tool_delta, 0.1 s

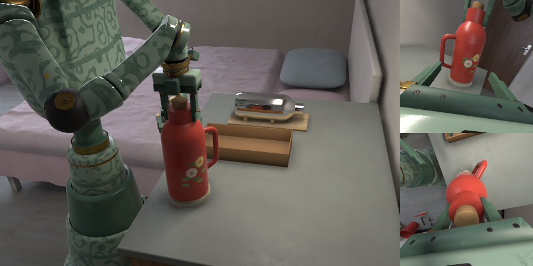R -80 468 891, 0 100 0, 96 0 -28, 63. L -99 591 1053, 13 1 -99, -99 0 -13, 110. Base. Camera 729, -3 51 86, 100 7 0

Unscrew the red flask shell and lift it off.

R499499499500500499516 L500500501 B500500500
